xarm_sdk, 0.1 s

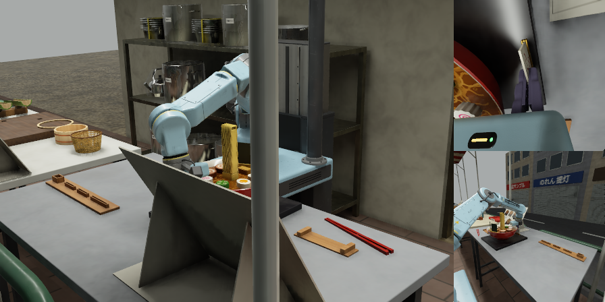R 637 353 66, -1 21 -98, 100 4 0, 1. Base. Camera 1311 1265 540, -64 -71 -29, -74 67 -3
arm.set_servo_cartesian([637.1, 353.3, 66.3, 179.8, -12.1, 92.2])
arm.set_gripper_position(17)
base.move(0.0, 0.0, 0.0)

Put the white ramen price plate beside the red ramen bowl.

arm.set_servo_cartesian([637.1, 353.4, 61.4, 179.8, -12.1, 92.2])
arm.set_gripper_position(4)
base.move(0.0, -0.1, 0.0)
